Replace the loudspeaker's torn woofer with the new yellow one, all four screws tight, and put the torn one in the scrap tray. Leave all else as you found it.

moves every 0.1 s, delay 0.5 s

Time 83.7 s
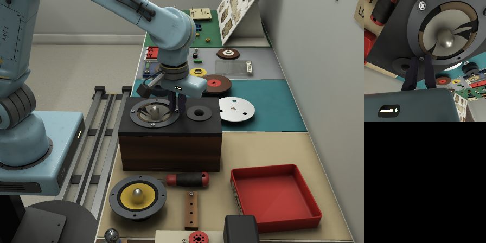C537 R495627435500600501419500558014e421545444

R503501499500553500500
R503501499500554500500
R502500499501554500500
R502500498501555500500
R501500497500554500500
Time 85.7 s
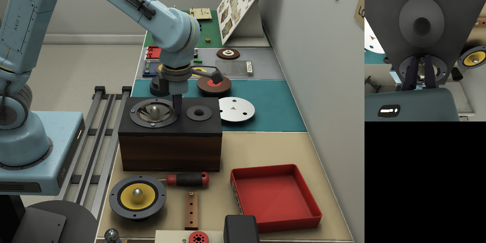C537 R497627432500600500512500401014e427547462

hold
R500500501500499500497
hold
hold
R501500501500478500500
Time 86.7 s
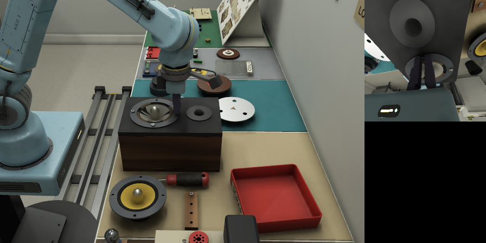C537 R497627433500600500495500400007e427547462

R501500502500445500500
R501500503500446501500
R501500503500445501500
R500500503500445500500
R500500503500446500500
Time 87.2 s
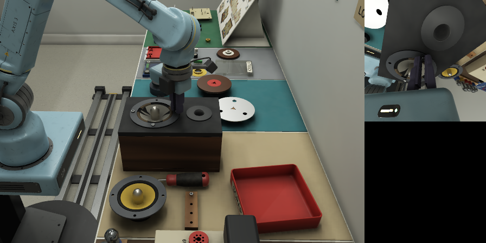C537 R497627433500600500576500435007e426546457

R500500502500445500500
R499500502500446500500
R499500502500447500500
R499500502500446500500
R499500502500446500500
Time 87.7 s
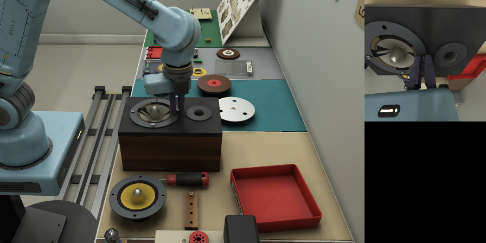C537 R498627434500600500595500531007e425546452

R499500501500447500500
R499500501500448500500
R499500501500447500500
R499500501500448500500
R499500500500448500500
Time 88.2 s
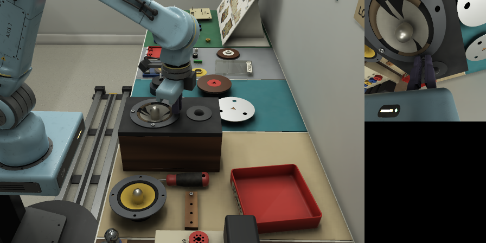C537 R497627434500600500524500597007e423545448

R499500500500448500500
R500500500500448500500
R500500500500448500500
R500500500501448500500
R501500500501448500500
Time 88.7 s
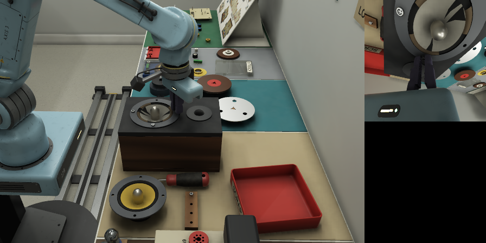C537 R496627434499600500433500574007e422545444

R501499500500453500500
R500498501500472500500
R500498501
R500499501501499500500
hold
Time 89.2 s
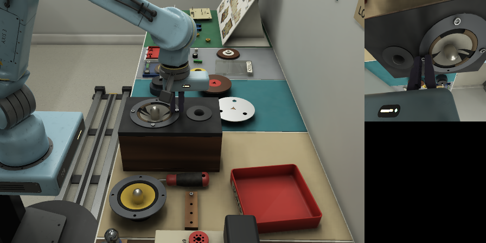C537 R496627433500600499401500486007e421546439

hold
R500493501
R500486499500502500500
R501480492500512500500
R503480483500526500500
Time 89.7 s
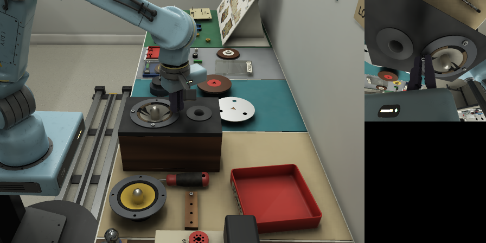C537 R496627433500600500417500444007e420546437

R505487475500539500500
R506495469500548500500
R507500466500552500500
R507501465500554500500
R507501466500554500500
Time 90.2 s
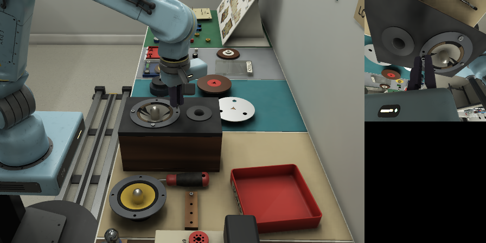C537 R496622432500600500413500451007e419545438

R507500465500555500500
R508500465500554500500
R509501465500553500500
R508504465500553500500
R507510466500552500500
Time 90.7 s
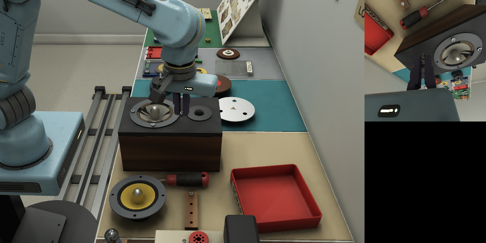C537 R499618416500600500406500535007e423547435

R506526473500541500500
R505542482499528500500
R503553490499515500500
R501555497
R499548500e509511490
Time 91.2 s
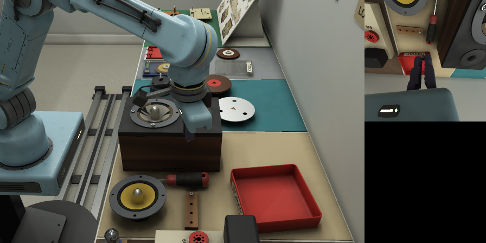C537 R504619397500600501480499598007e431553431

R499538500
R500526500
R500517501
R500508500
hold
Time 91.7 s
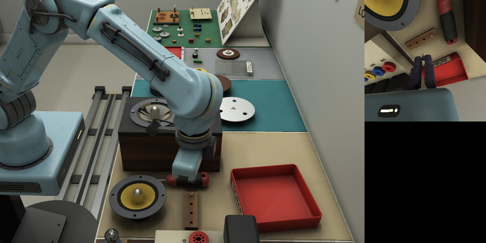C537 R506641388500600500526500597007e440561427

R500500500
hold
hold
hold
hold
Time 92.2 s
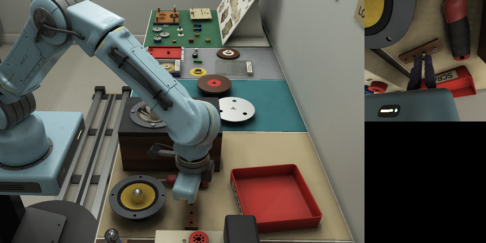C537 R506654388500600500526500597007e443564424

hold
R500502501501501500500
R500503501
R499503500
R499502500
R500502500
R501503500
hold
R500502500
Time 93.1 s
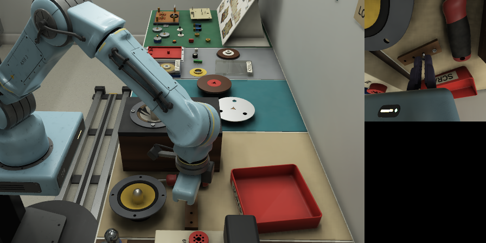C537 R506655388500600501526499596007e444565423

R500502500
R500503500
R500503500
hold
R500501500
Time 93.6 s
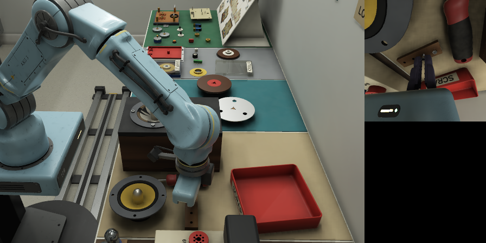C537 R506656388500600501526499596007e444565423

hold
hold
R500500500500500499508
hold
hold
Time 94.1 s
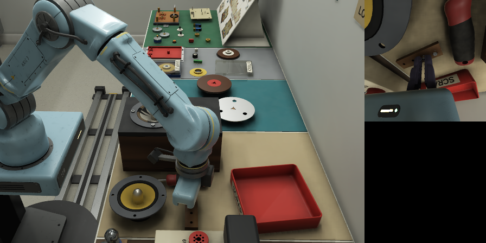C537 R506657388500600501526499596007e444566423

hold
hold
hold
R500494501
R500486502
R500472501
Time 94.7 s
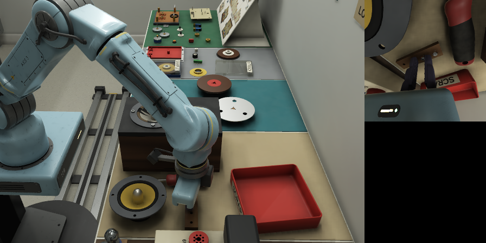C537 R506657388501600501526499596015e444565423

R500460500
R500448499
R498444501500502501505
R493447508500513501500
R487453518500526500500
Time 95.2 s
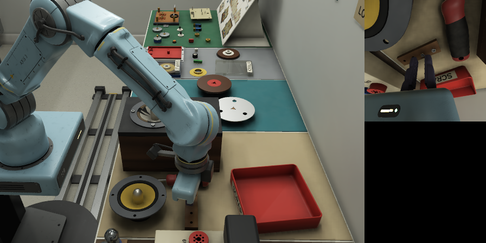C537 R506653389501600501526499596015e443564424

R482471526500536500500
R479488530500542500500
R478497531501545500500
R477499530501545500500
R477500529500544500500
